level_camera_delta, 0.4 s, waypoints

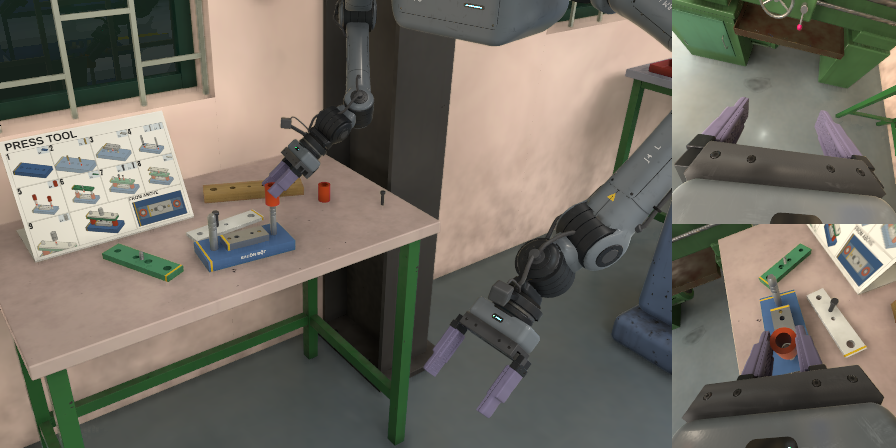R -144 701 1458, -70 65 -31, -40 0 91, 33. L 182 660 733, -59 67 -44, -60 0 80, 94. Base. Camera 854, 1 48 88, 100 -1 0

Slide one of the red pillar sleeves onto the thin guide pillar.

R500559500500500500488 L500500500 B500500500
